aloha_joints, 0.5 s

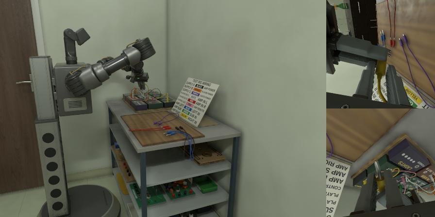R joints 117 11 -96 110 -58 1 141, 499 58 222, 31 44 -85, -82 58 0, 13. L joints 101 48 -100 110 -22 29 157, 512 81 230, -2 -90 -43, 29 41 -87, 19. Torso joints 633. Base. Camera 39 -1516 501, 35 90 -26, 93 -36 0
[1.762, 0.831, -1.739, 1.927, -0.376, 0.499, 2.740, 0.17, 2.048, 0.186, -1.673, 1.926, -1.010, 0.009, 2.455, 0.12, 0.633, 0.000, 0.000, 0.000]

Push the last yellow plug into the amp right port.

[1.763, 0.832, -1.738, 1.928, -0.377, 0.500, 2.741, 0.00, 2.048, 0.186, -1.673, 1.926, -1.010, 0.009, 2.455, 0.00, 0.633, 0.000, 0.000, 0.000]
